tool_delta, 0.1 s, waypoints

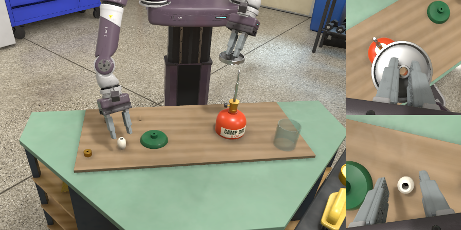R -153 631 827, 22 91 -36, -86 1 -51, 45. L 214 417 1004, -30 87 -40, -81 0 59, 17. Base. Camera 711, 1 56 83, 100 -3 0

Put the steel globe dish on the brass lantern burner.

R500501501500500500501 L515480508500500500483 B501499500
